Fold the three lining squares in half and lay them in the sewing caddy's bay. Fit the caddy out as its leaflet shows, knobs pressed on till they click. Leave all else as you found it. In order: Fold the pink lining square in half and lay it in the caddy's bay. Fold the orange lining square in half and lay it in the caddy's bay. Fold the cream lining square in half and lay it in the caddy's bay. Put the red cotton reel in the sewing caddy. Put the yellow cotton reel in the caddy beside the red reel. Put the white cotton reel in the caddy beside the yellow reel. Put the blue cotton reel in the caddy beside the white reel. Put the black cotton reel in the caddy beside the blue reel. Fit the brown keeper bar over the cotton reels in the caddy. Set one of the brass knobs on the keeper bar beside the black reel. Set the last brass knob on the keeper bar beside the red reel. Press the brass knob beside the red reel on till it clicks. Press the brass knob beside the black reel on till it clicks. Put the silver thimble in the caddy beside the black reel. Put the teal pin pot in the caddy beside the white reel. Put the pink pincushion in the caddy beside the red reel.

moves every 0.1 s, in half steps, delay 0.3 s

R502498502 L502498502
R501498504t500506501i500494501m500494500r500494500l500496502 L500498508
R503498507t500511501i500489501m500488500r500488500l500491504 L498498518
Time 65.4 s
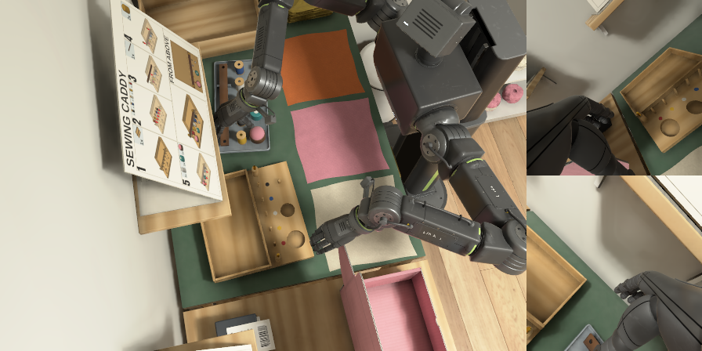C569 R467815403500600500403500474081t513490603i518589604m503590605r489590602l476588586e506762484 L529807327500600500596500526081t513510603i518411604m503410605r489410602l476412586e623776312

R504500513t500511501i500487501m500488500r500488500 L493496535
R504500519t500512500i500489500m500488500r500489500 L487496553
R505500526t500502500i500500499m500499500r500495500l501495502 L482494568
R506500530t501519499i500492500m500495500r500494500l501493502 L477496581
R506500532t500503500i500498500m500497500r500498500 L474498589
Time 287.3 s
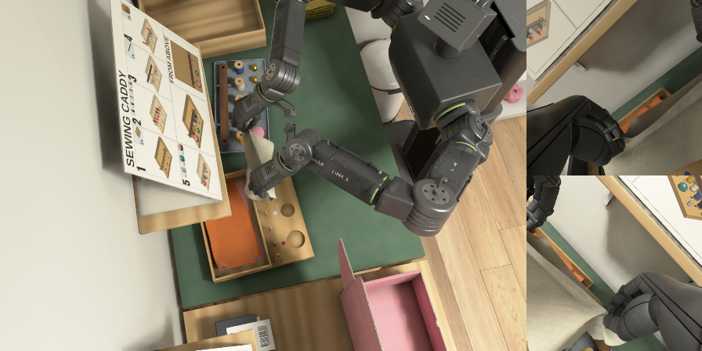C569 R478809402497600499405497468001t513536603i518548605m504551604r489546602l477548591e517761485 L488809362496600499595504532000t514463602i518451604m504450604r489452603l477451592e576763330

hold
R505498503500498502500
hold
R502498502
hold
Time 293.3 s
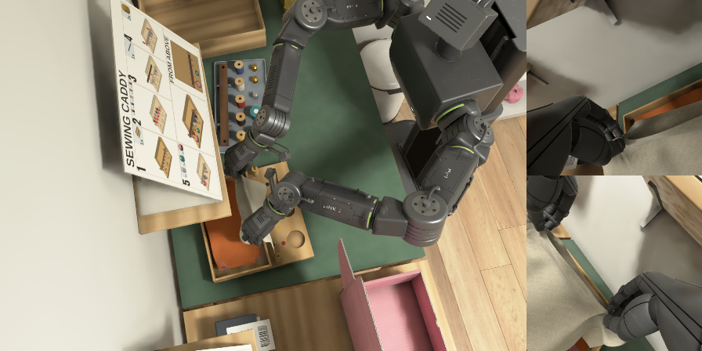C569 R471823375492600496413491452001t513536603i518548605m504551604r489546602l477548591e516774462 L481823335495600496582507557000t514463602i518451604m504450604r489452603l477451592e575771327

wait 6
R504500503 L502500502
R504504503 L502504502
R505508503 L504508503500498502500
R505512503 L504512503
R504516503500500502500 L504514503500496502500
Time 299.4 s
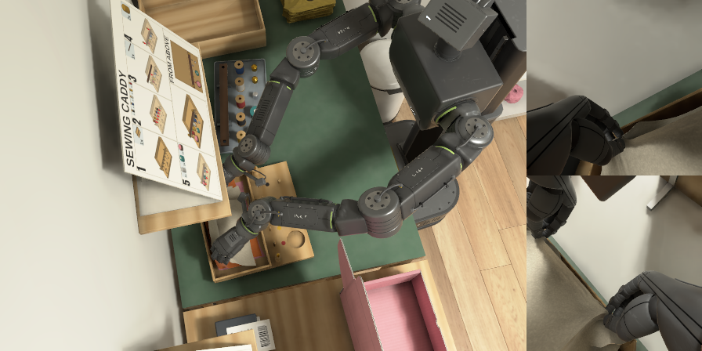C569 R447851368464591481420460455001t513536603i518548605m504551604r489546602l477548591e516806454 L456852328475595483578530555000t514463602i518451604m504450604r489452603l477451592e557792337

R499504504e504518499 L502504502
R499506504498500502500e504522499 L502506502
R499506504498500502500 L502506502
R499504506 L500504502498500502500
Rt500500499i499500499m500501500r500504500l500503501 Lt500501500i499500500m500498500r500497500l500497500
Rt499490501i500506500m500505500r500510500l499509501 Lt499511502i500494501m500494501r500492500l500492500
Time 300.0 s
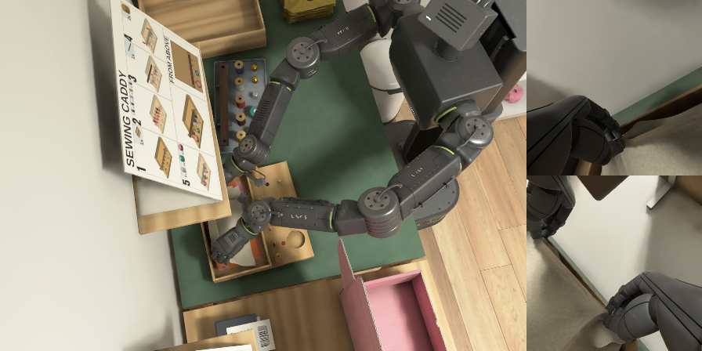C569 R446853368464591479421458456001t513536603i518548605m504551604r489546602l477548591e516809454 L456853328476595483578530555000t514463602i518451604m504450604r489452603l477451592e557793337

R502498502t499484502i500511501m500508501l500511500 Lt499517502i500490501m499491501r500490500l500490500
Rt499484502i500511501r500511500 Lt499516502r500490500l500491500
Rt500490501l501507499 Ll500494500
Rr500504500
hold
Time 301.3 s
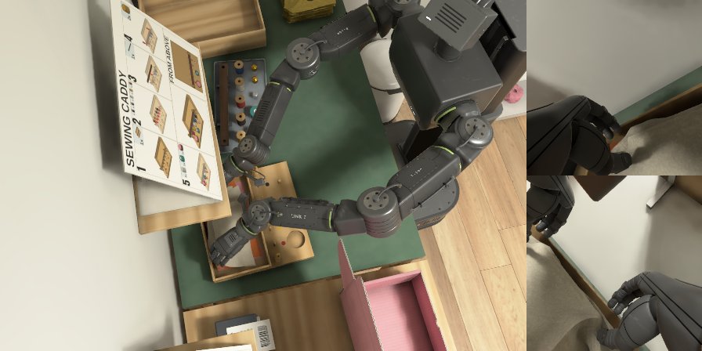C569 R446852369463591479421458456028t513519604i517560605m504559605r489560602l477562591e516809455 L456852328475595482578531555028t512481605i518441605m503440605r489440603l477439592e556793338

R514454509506502493500t500499500m500501500 L514454509503492495500i500499500l500499500
R522454515506502489500 L522452513506496493500
R526454522507502487500t500498500i500502500m500502500r500502500l500502500 L527456516506498493500t500502500i500498500m500498500r500498500l500498500
R535456528507502485500 L535458517506498493500l500498500
R541460531509502486500t500497500i500503500m500503500r500503500l500503500 L539462520508500491500t500503500i500498500m500497500l500498500e517468487
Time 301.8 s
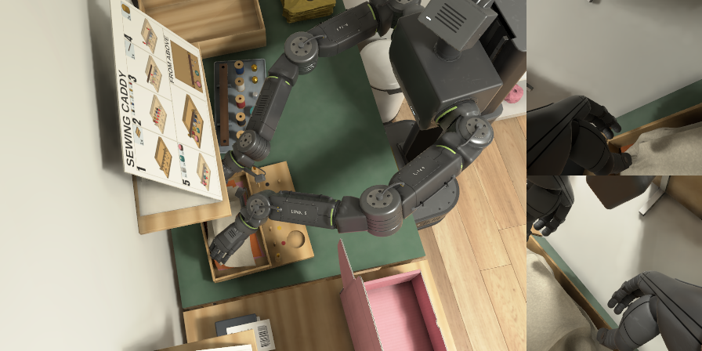C569 R448844370466592482419462456028t512519604i517560605m504560605r489560602l477562591e514803457 L458844329479596483575527560028t512481605i518440605m503440605r489440603l477438592e557788337

R544464533509502484500r500503500 L543462521508500491500t500503500i500498500r500498500l500497500
R546464536509502484500t500497500i500502500m500503500l500502500 L545464521508500491500i500498500m500498500
R546466536507502483500t500497500i500502500r500503500l500503500 L545466519506500491500t500503500i500497500m500497500r500497500l500497500
R543466537507504485500i500502500m500502500 L543468519506502491500
R541470537507504487500t500497500i500503500m500503500r500503500l500503500 L541468519506504491500t500503500i500497500m501497500r500497500l500497500
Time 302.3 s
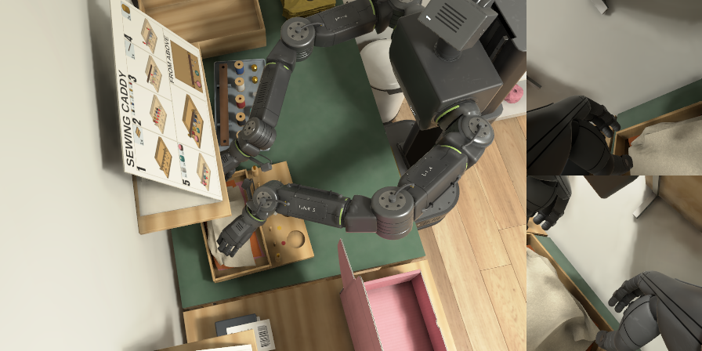C569 R456836376476596488415473455035t512516604i518563605m504563605r489564602l477565591e511796464 L466837333484598488576520562035t512484605i518437605m503437605r489437603l477435592e563782333

R540470537507504487500 L541470519506508493500
R537472538506504489500t500497500i500503500m500503500r500503500l500503500 L541470519506510493500t500503500i500497500m500497500r500497500l500497500
R537472538504504489500 L541472519506510493500m500498500
R537472540504504491500t500497500i500503500m500503500r500503500l500503500 L541472519504510493500t500504500i500497500m500497500r500496500l500497500
R537474540504504491500e500466531 L541472519504510493500t501502500r500498500e525482489
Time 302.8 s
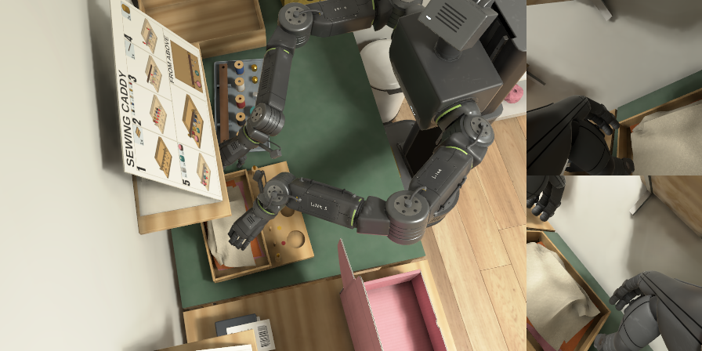C569 R465830383485599492411483457042t512512604i518567605m504567605r489567602l477569591e510791471 L474830336489599492579513560042t512488605i518433605m504433605r489433603l477431592e569777329

R538474542506506489500t501497500i500503500m500502500r500502500l500502500e502454531 L541474519504510493500t501503500i500498500m500498500r500498500l500498500e527482489
R536476544506506489500e506444530 L542474517506510493500
R534480542504504491500i500501500e507448528 L538478514506510493500t500501500m500499500
R529484537504504493500e509452526 L534482513506508493500
R525488529504502493500e509462518 L526486511503506495500
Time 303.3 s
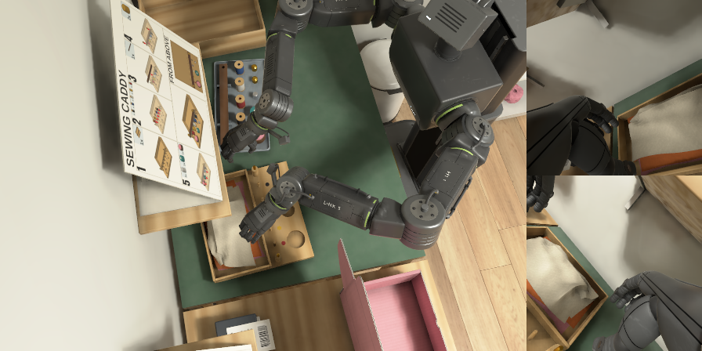C569 R472825391492600496409491459049t513508604i518570605m504570605r489570602l477573591e510783478 L483825340494600496584508554049t513492605i518430605m504430605r489430603l476427592e576774325

R518490524503502495500e508470512 L521488508503504496500
hold
L507496504500502498500
R503498505
L502498502
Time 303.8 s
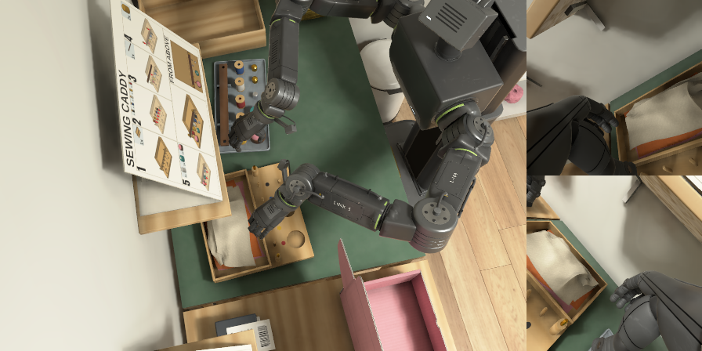C569 R477822397496600498408495461050t513508604i518571605m504570605r489571602l477573591e511775483 L488822342497600499586503551049t513492605i518430605m504430605r489430603l476427592e579773323

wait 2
Ri500501501m500501500
Rt500496501i501506501m500504500r500495499l500499501
Rt500489501i501512501m500510501r501480491l502486500
Rt500484499i502514499m501515500r502465472l505465488
Rt500486498i502512498m502515500r502469460l505461467
Ri501506498r502485465l504475462
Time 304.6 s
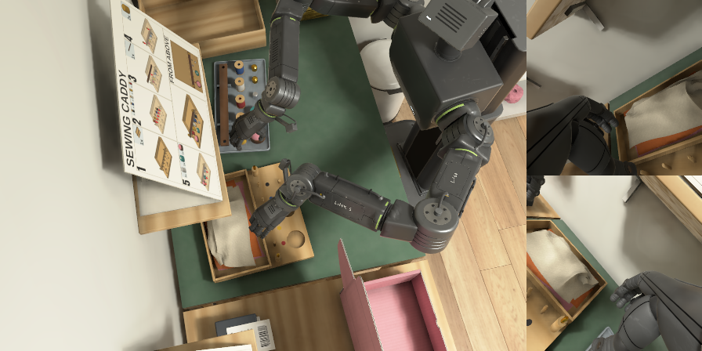C569 R477822397496600498408496461055t513506605i518574606m504572606r489568602l477572592e511775483 L488822342498600499586503550049t513492605i518430605m504430605r489430603l476427592e580773323

Rm501505499r501497480l501493472
Rl499502488
Rr500499497l500502496
Rr500500498l500501497
hold
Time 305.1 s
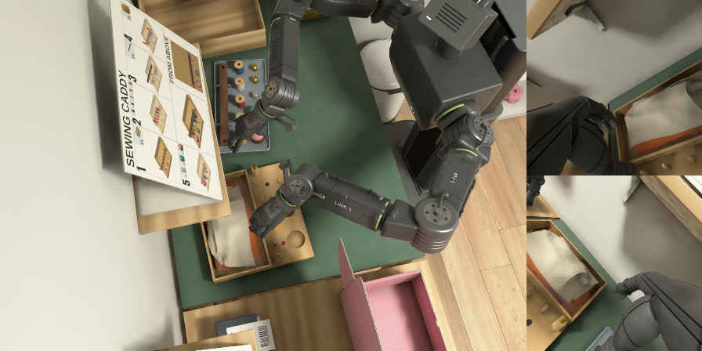C569 R477822397496600498408496461081t513490603i520589604m505589605r492534558l482532554e511775483 L488822342498600498586503550049t513492605i518430605m504430605r489430603l476427592e580773323

hold
R500498512500502500500t500505501i500492501m500494500 L504494503500500502500t500495500i500505500m500505500r500505500l501504500
R498500522t500510501i500486501m500489500 L507488504499502504500t500489500i500511500m500511500r500510500l501510500
R494500540500504500500t500512501i500486501m500487500e502488529 L513478507497502505500t500497500i500502500m500501500r500506500l500506500
R491500555500504498500t500513500i500488500m500488500e506480542 L519470508496504507500t500492499i499504500m500501500r500506499l500506500
R488500571500506498500t500512500i500495500m500489500e507480555 L525462509494504509500t500498500i500503500m500503500r500504499l500501500
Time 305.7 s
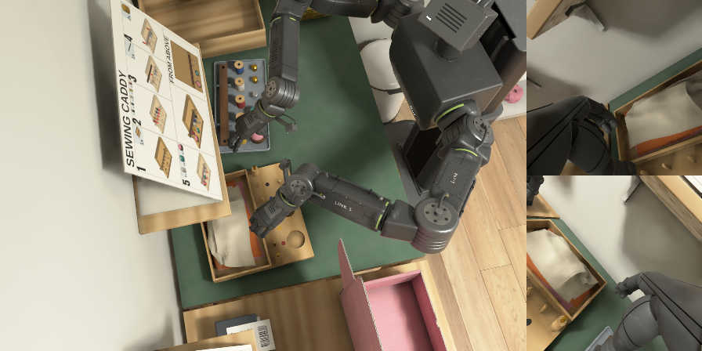C569 R477822398496600498408496462076t513494604i520581605m505584605r492534555l482533550e511775484 L488822342497600498587504550041t513488605i518435605m504434605r489434603l477432592e580773323

R487500583500508498500t500505500i500496500m500495500 L529454510494504509500t500496500i500505500m500505500r500503500l500503500
R486502591500508498500i501500500 L531446510494504511500t500498500m500505500l500503500
R485500593500508498500t500505500i500497500m500499500 L533442511494506511500t500497500i500502500m500501500
R487502593500508498500t500502500i500498500m500498500 L533438511494506511500t500492498i500504499m500501499
R487502593502508498500t500503500 L533436511494506511500t500499500i500501500m500501500
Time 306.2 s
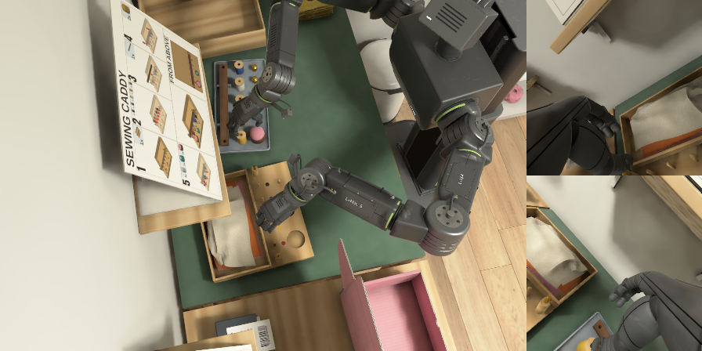C569 R474823412497600499406497466050t513507605i520570606m505571605r492534555l482533550e513772496 L493814343490599495587511547029t513482605i518440605m504439605r489440602l477438592e586771321

R490504592502508498500t500507500i500496500m500495500r500500498l501500499 L534434511493506515500e536484493
R490504592502510498500t499500500i500500499m500499500r500500501l501500500 L536430511492506519500
R491504594500510498500i500501500r500500501 L540426512489506522500i500499500
R493504595500510498500t500496500i500502500r500500501l500500501 L542422513489506524500
R493504596500510498500t500498500 L545420511489506526500
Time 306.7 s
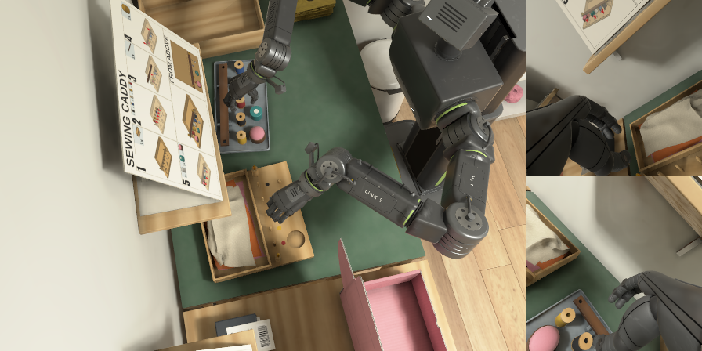C569 R472824431498600499404498471040t513514605i520567605m505567605r492534554l482533549e516774512 L499801345480598491588522543025t513479604i518442605m504441605r489440602l477439592e594768319

R495504595500510498500 L545416511489506526500
R495506593500510498500 L543414511486506528500e544494497
R498506591502510498500 L541414510486504528500
R498504589502510498500e536516556 L537416509486504528500
R497504587502510498500e536512552 L531418508488504528500
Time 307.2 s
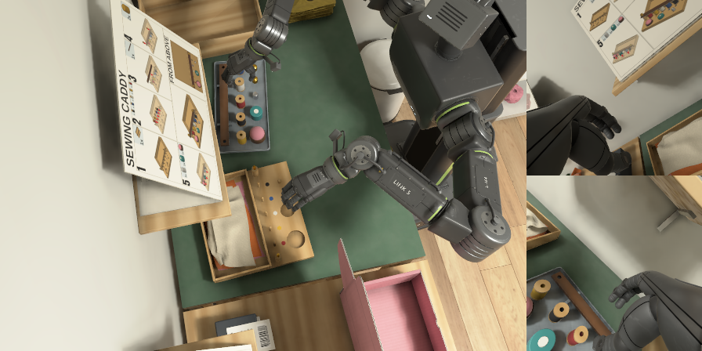C569 R470825451499600499402499478046t512510605i520569605m505568605r492534556l482533550e522777527 L507784347462591484583542536026t513480604i518441605m504441605r489440602l477439592e604767317

R497504583500510498500 L527420506488504528500
R500504582500510500500 L525422505488504530500
R500502580500510500500 L525422505488502530500
R500502580500510500500 L524422505487502532500
R501502578500510500500 L522424504487502532500
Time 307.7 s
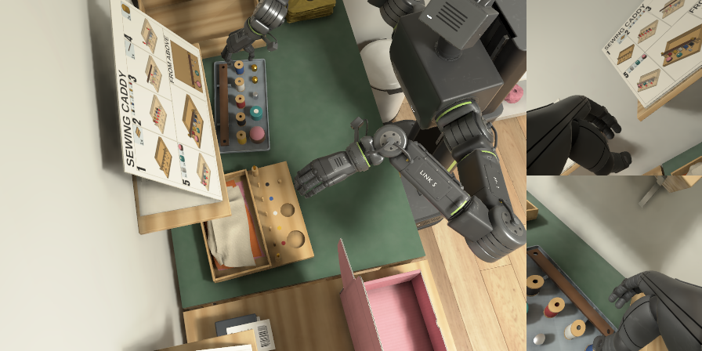C569 R469826469500600500401500485046t512510605i520569605m505568605r492534556l482533550e530781539 L513766348443579478574561529026t513480604i518441605m504441605r489440602l477439592e610767316

R501502574502510500500 L520426504488504530500
R503502566502508500500 L516432501490502529500e514498501
R503502558502508500500 L512440500491502525500
R503500546500506500500 L510452500492502521500
R504500531 L506466501495502515500
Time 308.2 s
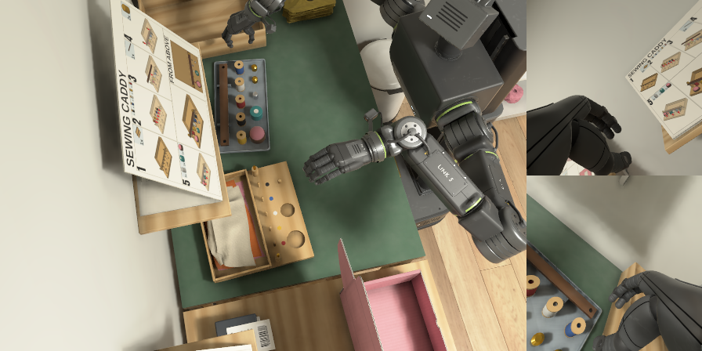C569 R469826485500600500400500492046t512510605i520569605m505568605r492534556l482533550e539786548 L516750348427563473559578522026t513480604i518441605m504441605r489440602l477439592e614767316

R503498517500502500500 L504480499
R502498509
L504496499
L504498501
hold
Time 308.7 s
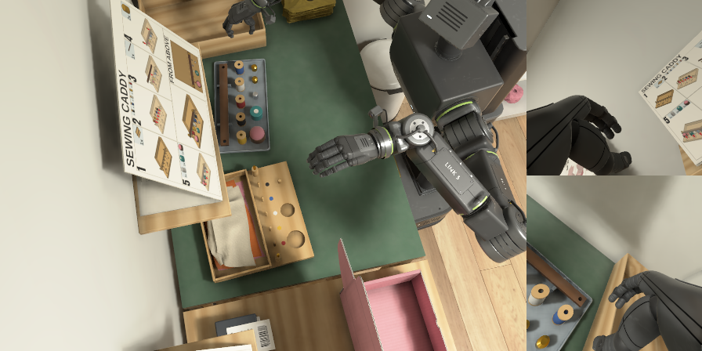C569 R470827491500600500400500495046t512510605i520569605m505568605r492534556l482533550e542789551 L517743348421554472551584519026t513480604i518441605m504441605r489440602l477439592e615767316

hold
hold
hold
R503500496 L502500498
hold
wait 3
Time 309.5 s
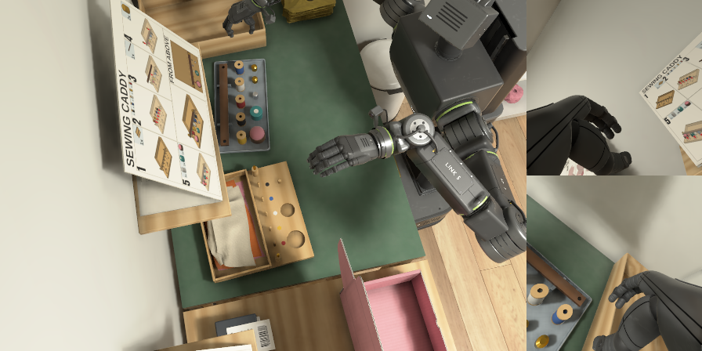C569 R470827491500600500400500495046t512510605i520569605m505568605r492534556l482533550e542789550 L517743348421554472551584519026t513480604i518441605m504441605r489440602l477439592e615767316

B500503505
B500510519
B500520537
B500527551
B500530555
B500527550
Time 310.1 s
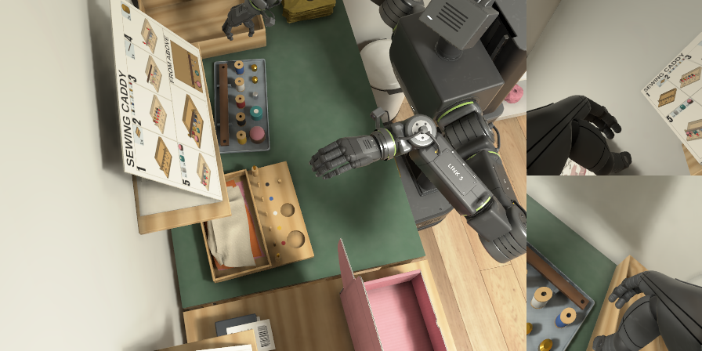C569 R468827484500600499400500491046t512510605i520569605m505568605r492534556l482533550e537788542 L521743343422554468550584520026t513480604i518441605m504441605r489440602l477439592e623768312

B500520537
B500509519
hold
hold
hold
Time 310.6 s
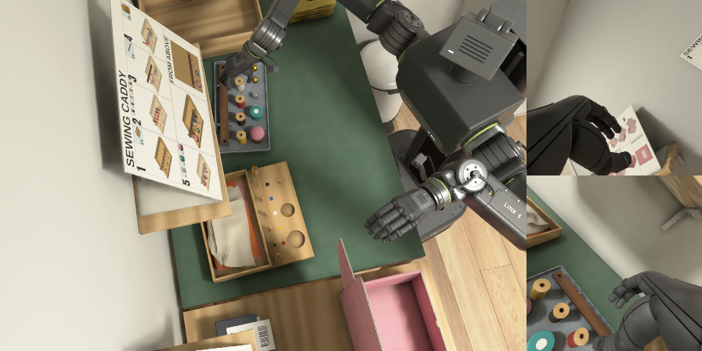C569 R469826443500600500403500474046t512510605i520569605m505568605r492534556l482533550e527789517 L546744313429554456546584529026t513480604i518441605m504441605r489440602l477439592e647767303

hold
hold
hold
hold
hold
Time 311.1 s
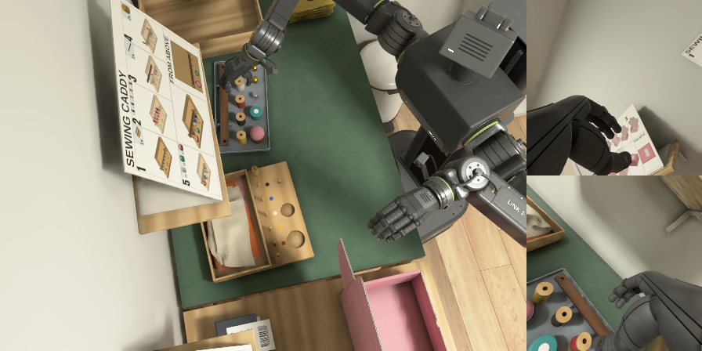C569 R468827444500600500403500474046t512510605i520569605m505568605r492534556l482533550e526789517 L545743314429554456546584529026t513480604i518441605m504441605r489440602l477439592e647767303

hold
hold
R502504502t500501500i500499500m500499500
R501512506
R500522510
R499532514
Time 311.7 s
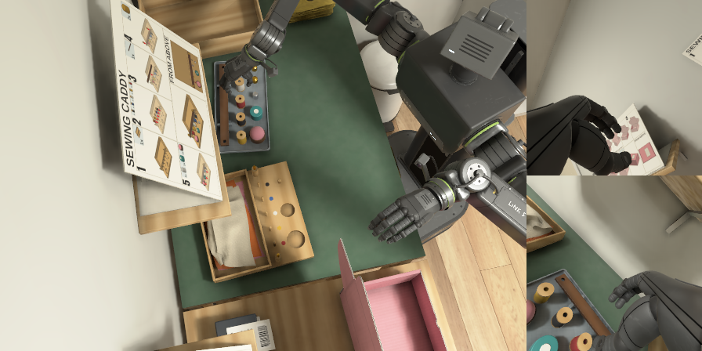C569 R468827444500600500403500474046t512510605i520569605m505568605r492534556l482533550e527789517 L545743314429554456546584529026t513480604i518441605m504441605r489440602l477439592e647767303

R496542518
R496550520
R496554518
R499556516
R500556512
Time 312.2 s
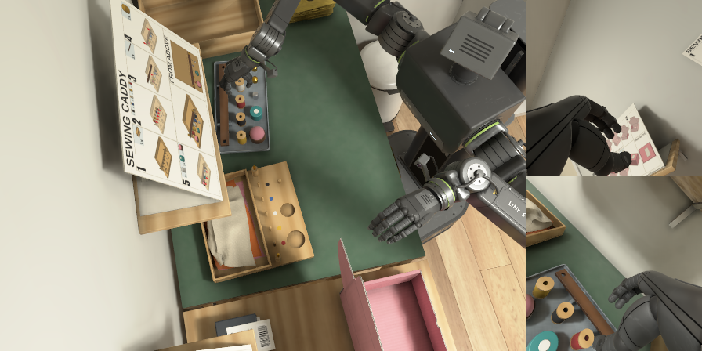C569 R468833446500600500404500474044t513511605i520568605m505567605r492534556l482533550e528791519 L545743314429554456546584529026t513480604i518441605m504441605r489440602l477439592e647767303

R500558508
R501558506
R501556504
R501552504
R502546502
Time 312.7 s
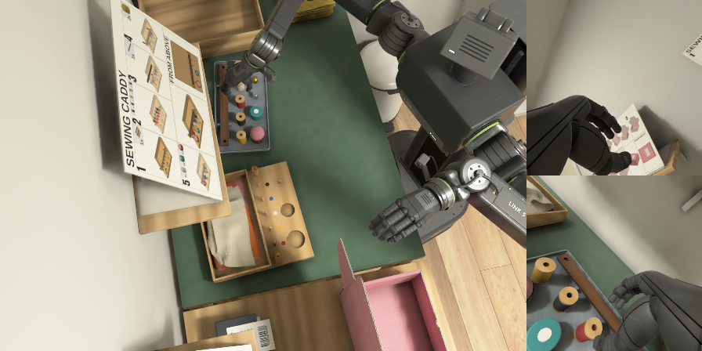C569 R467845449500600500403500474044t513511605i520568605m505567605r492534556l482533550e529794520 L545743314429554456546584529026t513480604i518441605m504441605r489440602l477439592e647767303

R502536500
R502526500
R502514500
hold
hold
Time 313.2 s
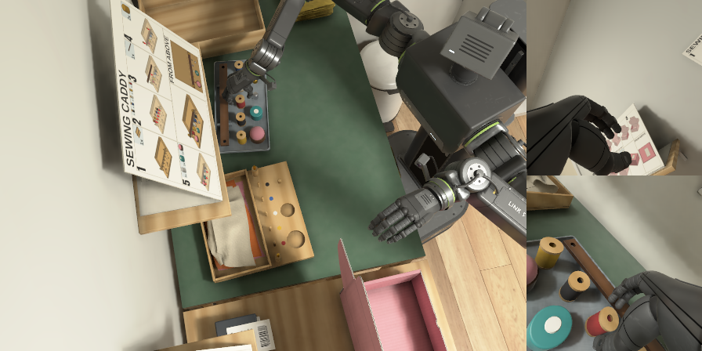C569 R467855449500600500403500474044t513511605i520568605m505567605r492534556l482533550e528796519 L545743314429554456546584529026t513480604i518441605m504441605r489440602l477439592e647767303

hold
Rt500503500i500497500m500497500
Rt500505500i500495500m500495500
Ri500495500m500495500
Rt500504500i500495500m500495500
Rt500504500i500495500m500495500
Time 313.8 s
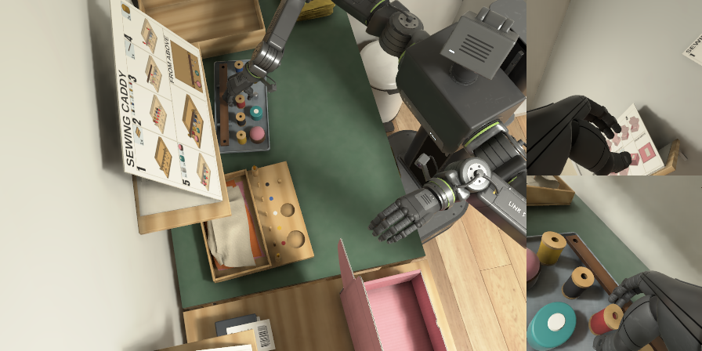C569 R467857449500600500403500474041t513512605i520566605m505566605r492534556l482533550e528796519 L545743314429554456546584529026t513480604i518441605m504441605r489440602l477439592e647767303

Rt500504500i500495500m500495500
Rt500505500i500495500m500495500
Rt500505500i500495500m500495500
Rt500505500i500495500m500495500
Rt500501500i500499500m500499500
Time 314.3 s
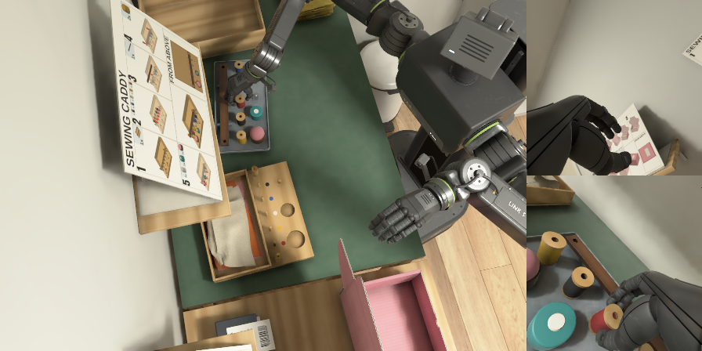C569 R467857449500600500403500474027t513518605i520559605m505558605r492534556l482533550e528796519 L545743314429554456546584529026t513480604i518441605m504441605r489440602l477439592e647767303

Rt501509498i499496499m500497499r500500499l500500499
Rt501518495i499492498m500493497r500500497l500500498
Rt502524491i498489496m499490495
Rt502522492l501500498
Rt502522493i498487496m499488496r500500498l501500498
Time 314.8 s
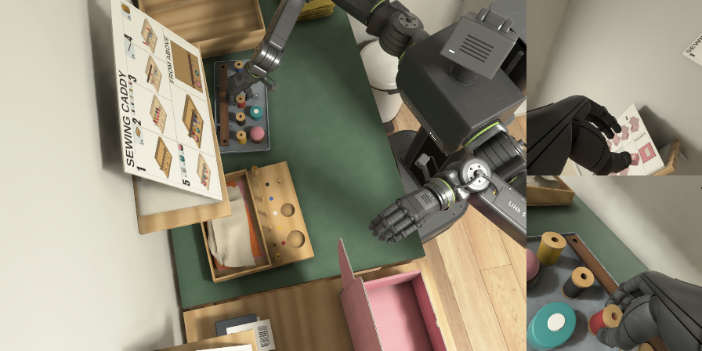C569 R467857449500600500403500474022t513521605i520556606m505555606r492534555l482533550e528796519 L545743314429554456546584529026t513480604i518441605m504441605r489440602l477439592e647767303

Rm500489496r500500498
Rt502522493r500500498l500500498
hold
Rr500500498l500500498
hold
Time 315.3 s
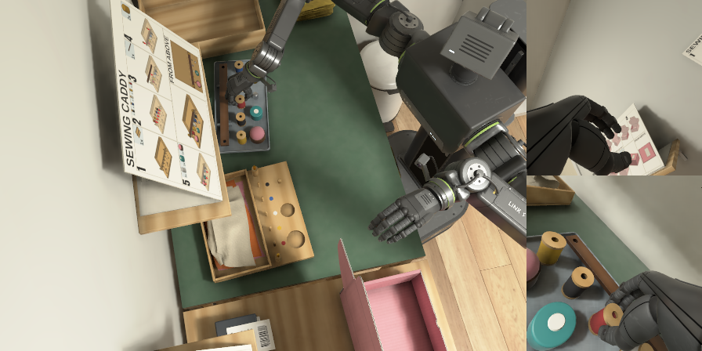C569 R467857449500600500403500474019t512523604i520555605m504554605r492534551l483533547e528796519 L545743314429554456546584529026t513480604i518441605m504441605r489440602l477439592e647767303

hold
R502486500r500501498l500501498
R502472500
R502452498500498500500
R503436496500496502500
R506432493500494500500r499501499l500501500
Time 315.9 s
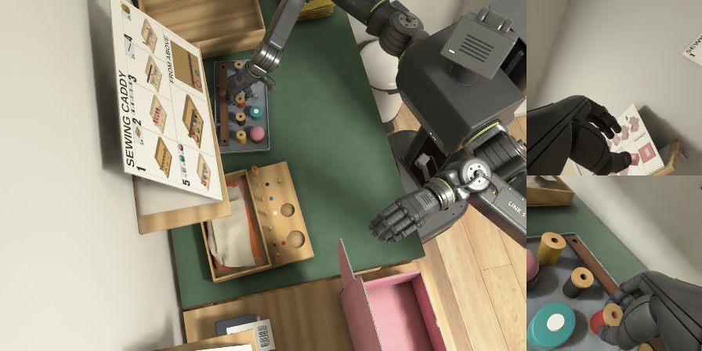C569 R467855449500600500403500474019t512523604i520555605m505554605r492534548l482534543e528796519 L545743314429554456546584529026t513480604i518441605m504441605r489440602l477439592e647767303

R507434485500492500500
R515442466500490500500e490476488
R523448446502490500500
R532456423500488500500
R539462408500488500500
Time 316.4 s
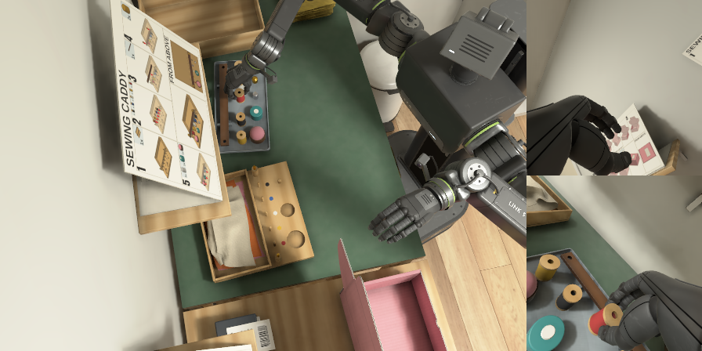C569 R468842447500600500405500470019t512523604i520555605m505554605r491535547l482535543e528794520 L545743314429554456546584529026t513480604i518441605m504441605r489440602l477439592e647767303

R542468394500488500500
R543474390500488500500
R541482390500486500500
R538490393500486500500e457470420
R533494398498486500500e463472421
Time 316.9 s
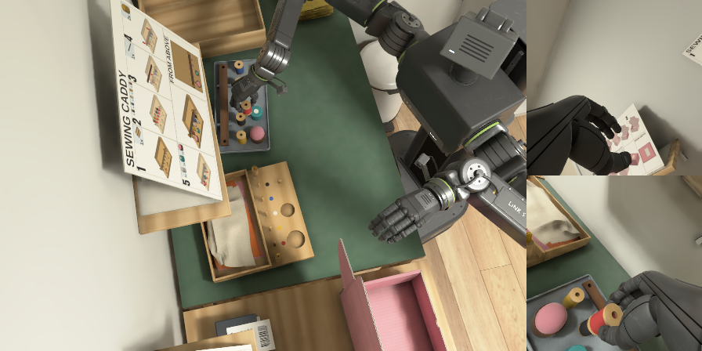C569 R475835428500600500408500462019t512523604i520555605m505554605r491535547l482535543e520787509 L545743314429554455546584529026t513480604i518441605m504441605r489440602l477439592e647767303

R530496402498486500500e467476422
R527498406498486500500e470480416
R525500405500486500500
R524498403500486502500
R524498403498486502500
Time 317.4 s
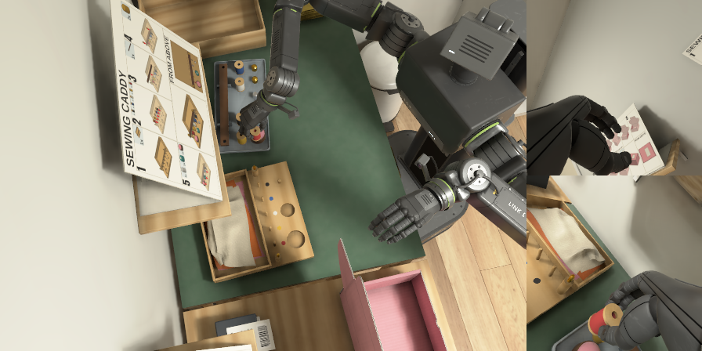C569 R481834406500600500412500453019t512523604i520555605m505554605r491535547l482535543e512781493 L545743314429554456546584529026t513480604i518441605m504441605r489440602l477439592e647767303

R524500403498486500500
R522498402498486500500
R522498402498486500500
R522498402500486502500
R522498402500486502500
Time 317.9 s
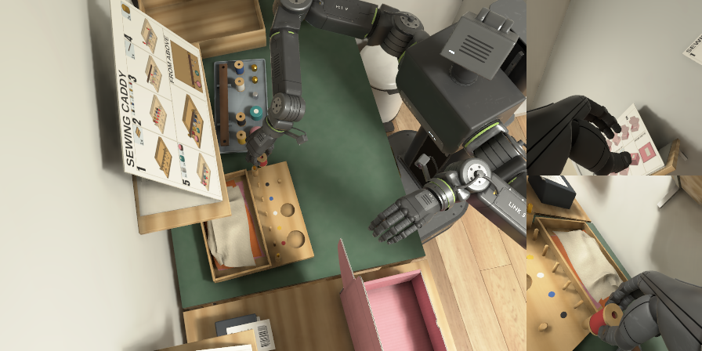C569 R485834386500600500417500444019t512523604i520555605m505554605r491535547l482535543e508779474 L545743314429554456546584529026t513480604i518441605m504441605r489440602l477439592e647767303

R520500402498486502500
R518502400498488500500e509504406
R517502397498488500500e514506401
R515504395498490500500e519512398
R513508395498490502500e523520396
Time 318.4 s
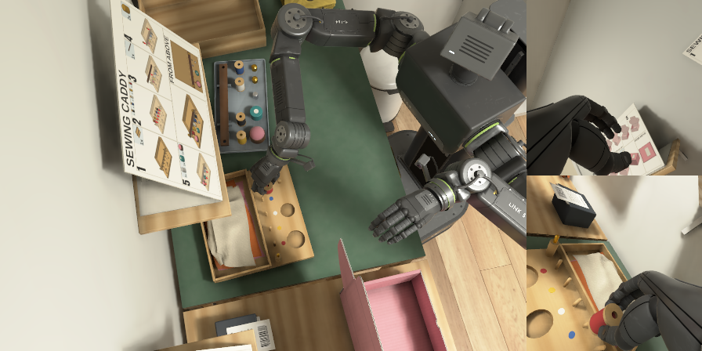C569 R489834365500600500423500436019t512523604i520555605m505554605r491535547l482535543e507779455 L545743314429554456546584529026t513480604i518441605m504441605r489440602l477439592e647767303

R512512398498490502500e528522402
R511516406498490502500
R507518424
R506524442500494502500
R503528464
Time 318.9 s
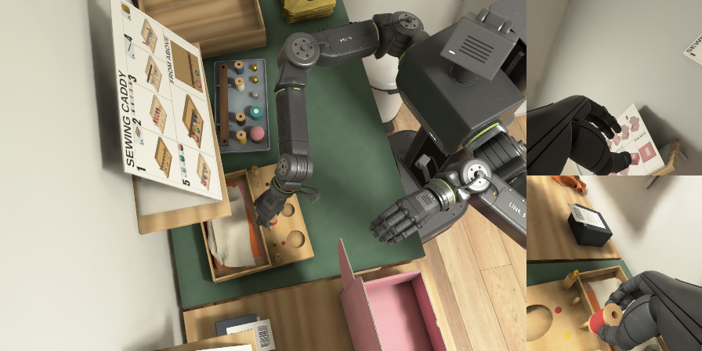C569 R492836343500600500428501431019t512523604i520555605m505554605r491535547l482535543e512782435 L545743314429554456546584529026t513480604i518441605m504441605r489440602l477439592e647767303

R502528478
R502520490
hold
Ri498486495r500501500
R502500502498500500500
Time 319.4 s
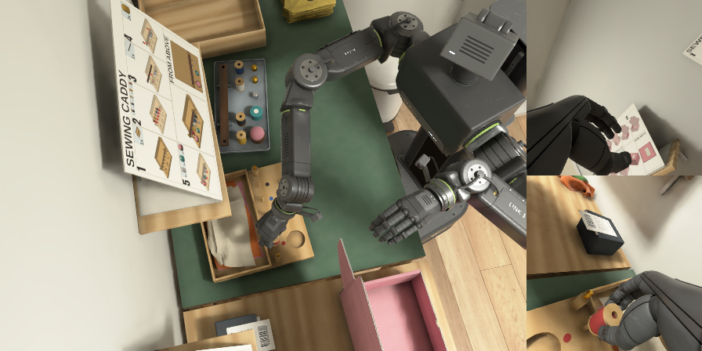C569 R492841334500600501430500429019t512523604i520555605m505554605r491535547l482535543e516787426 L545743314429554456546584529026t513480604i518441605m504441605r489440602l477439592e647767303

hold
hold
R499500504
R501502504
R501506504
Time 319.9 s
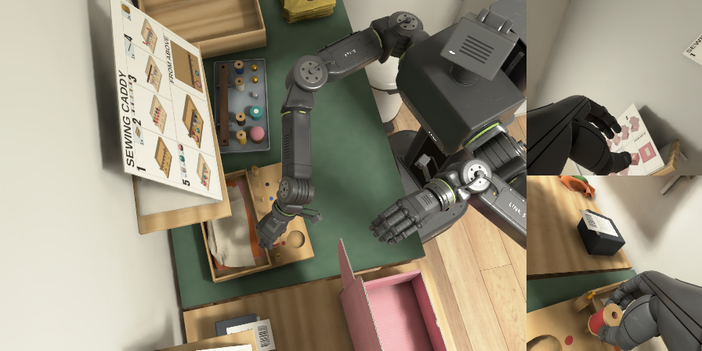C569 R492842333500600500430500429019t512522605i520555605m505554605r491536547l482535543e516787426 L545743314429554456546584529026t513480604i518441605m504441605r489440602l477439592e647767303

R501508504
R501510504
R501510504
R502510502
R500508502
R500508502
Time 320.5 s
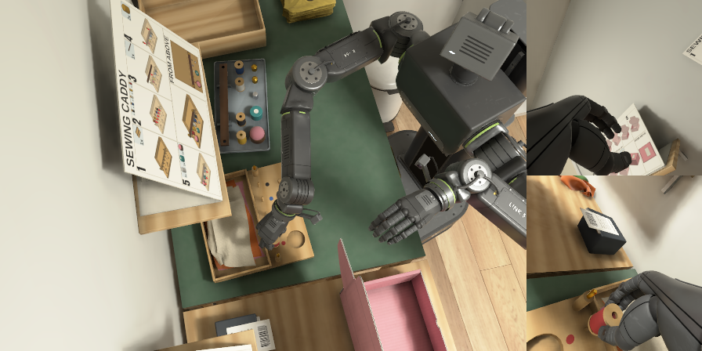C569 R492844334500600500430500429019t512522605i520555605m505554605r491536547l482535543e516788426 L545743314429554456546584529026t513480604i518441605m504441605r489440602l477439592e647767303

R502508502
R502510502
R502510502
R501510504
R501510504
